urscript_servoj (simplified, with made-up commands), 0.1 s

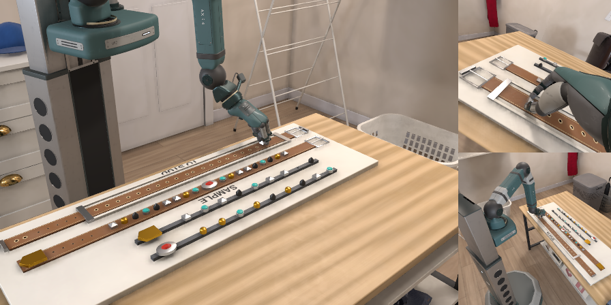R joints -10 61 115 -39 33, 565 124 759, 12 36 -93, 96 -27 1, 4, tips 15 33 125, 16 60 126, 6 44 70. Torso joints 682. Base. Camera 1165 -978 1382, -48 74 -47, 84 55 0
servoj([-0.1814, 1.0654, 2.0126, -0.6874, 0.5835])
rq_move(245)
set_thumb([0.015, 0.033, 0.125])
set_index([0.016, 0.060, 0.126])
set_middle([0.006, 0.044, 0.070])
set_torso([0.682])
set_base([0.000, 0.000, 0.0000])

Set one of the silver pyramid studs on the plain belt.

servoj([-0.1804, 1.0651, 2.0131, -0.6876, 0.5829])
rq_move(253)
set_thumb([0.015, 0.034, 0.125])
set_index([0.016, 0.059, 0.126])
set_middle([0.006, 0.044, 0.069])
